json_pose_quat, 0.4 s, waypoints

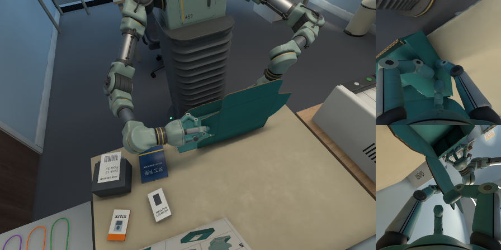R 561 -166 153, 3 97 -24, -41 24 88, 9, tips 0 0 146, 16 9 108, -16 10 109. L 471 132 55, 0 -16 -99, 4 99 -16, 8, tips 0 1 147, 16 -9 108, -16 -9 107. Base. Camera 906 -321 704, -57 15 -81, 35 93 -7
{"right": {"position": [0.561, -0.166, 0.153], "rotation": [0.142, -0.155, 0.773, 0.598], "gripper": 0.009, "thumb": [0.000, 0.000, 0.146], "index": [0.016, 0.009, 0.108], "middle": [-0.016, 0.010, 0.109]}, "left": {"position": [0.471, 0.132, 0.055], "rotation": [0.001, -0.019, -0.997, 0.080], "gripper": 0.008, "thumb": [0.000, 0.001, 0.147], "index": [0.016, -0.009, 0.108], "middle": [-0.016, -0.009, 0.107]}, "base": [0.000, 0.000, 0.000]}

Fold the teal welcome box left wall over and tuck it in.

{"right": {"thumb": [0.000, 0.000, 0.147], "index": [0.017, 0.010, 0.109], "middle": [-0.016, 0.009, 0.109]}, "left": {"position": [0.471, 0.132, 0.046], "rotation": [0.001, -0.018, -0.997, 0.077], "gripper": 0.010, "thumb": [0.000, -0.001, 0.146], "index": [0.017, -0.009, 0.109], "middle": [-0.018, -0.009, 0.109]}}
